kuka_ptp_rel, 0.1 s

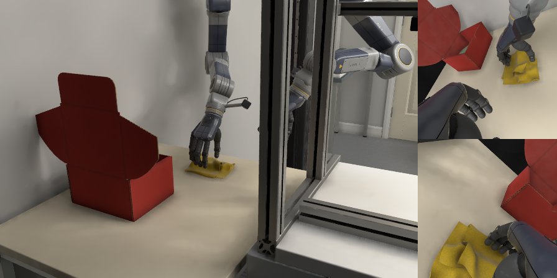R joints -42 -10 9 91 -22 -51 42, 387 -80 33, -1 0 -100, 100 1 -1, 68, tips 15 5 124, 21 88 126, 4 88 125, -12 89 122, -27 90 109. L joints -83 -34 59 110 42 -56 -23, 365 133 133, 0 0 -100, -67 74 0, 39, tips 15 -20 124, 21 -74 125, 4 -74 125, -13 -75 122, -28 -76 109. Torso joints 742. Base. Camera 1452 559 549, -81 -49 -34, -51 86 -3

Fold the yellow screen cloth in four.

R: PTP_REL {A1 0.14, A2 0.38, A3 0.22, A4 -0.12, A5 0.49, A6 -0.28, A7 -0.70}
R: GRIP(62.3)
R: SET_little({little_x 0.0, little_y -1.0, little_z 0.4})
L: GRIP(39.0)
